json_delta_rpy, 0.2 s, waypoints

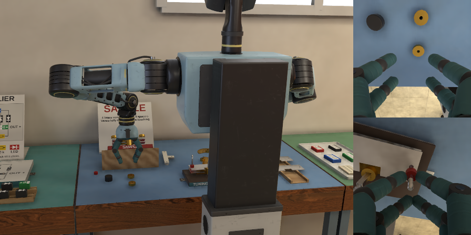R 340 -94 77, -9 -2 -100, 26 -97 0, 10, tips 19 -14 130, 19 12 130, -19 7 128, -19 -6 128. L 324 299 108, -9 0 -100, 0 -100 0, 40, tips 18 28 131, 19 -28 131, -19 -28 131, -19 28 131. Base. Camera -1118 403 666, 95 -19 -26, -19 -98 2

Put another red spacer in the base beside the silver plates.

{"right": {"position": {"x": -0.1, "y": -0.3, "z": -17.0}, "rotation": {"roll": 0.1, "pitch": -0.1, "yaw": 0.0}, "grip": 0.00, "thumb": {"thumb_x": 0.0, "thumb_y": 7.4, "thumb_z": -2.6}, "index": {"index_x": 0.0, "index_y": -12.1, "index_z": -4.8}, "middle": {"middle_x": 0.0, "middle_y": -5.3, "middle_z": -2.1}, "ring": {"ring_x": 0.0, "ring_y": 5.6, "ring_z": -2.2}}, "left": {"position": {"x": 0.0, "y": -0.2, "z": 0.0}, "thumb": {"thumb_x": 0.0, "thumb_y": 0.3, "thumb_z": -0.1}, "index": {"index_x": 0.0, "index_y": -0.4, "index_z": -0.3}, "middle": {"middle_x": 0.0, "middle_y": 0.3, "middle_z": 0.2}, "ring": {"ring_x": 0.0, "ring_y": -0.3, "ring_z": 0.1}}, "base": {"forward": 0.1, "left": -0.1, "turn_left": 0.0}}
